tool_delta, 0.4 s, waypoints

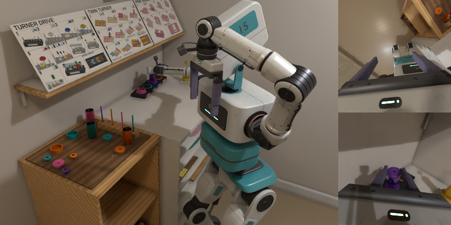R -121 748 2034, -27 31 91, 96 0 28, 51. L 120 451 891, 0 100 0, -42 0 91, 128. Base. Camera 876, 0 48 88, 100 0 0

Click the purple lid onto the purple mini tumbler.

R499501500500500500517 L500500500 B500500500
